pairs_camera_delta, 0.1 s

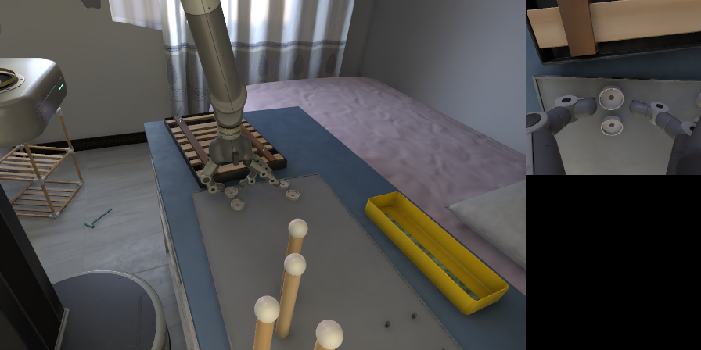R -88 37 910, -2 81 59, 95 -17 27, 42, tips 0 -34 158, 30 124 157, 0 32 160, -30 125 157. Base. Camera 1366, 7 -82 -57

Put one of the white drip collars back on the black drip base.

position x=+0 y=+4 z=+3 grip=-7 thumb thumb_x=+0 thumb_y=+6 thumb_z=+0 index index_x=+0 index_y=+0 index_z=+0 middle middle_x=+0 middle_y=-4 middle_z=+0 ring ring_x=+0 ring_y=+0 ring_z=+0 | base forward=+0 left=+0 turn_left=+0.0
